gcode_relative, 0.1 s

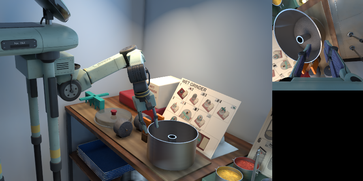R 444 -378 941, 27 -10 -96, -90 33 -28, 40. Base. Camera -265 -1237 1479, 56 76 -33, 82 -58 4

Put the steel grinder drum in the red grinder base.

G91 G1 X0.0 Y0.5 Z-5.0
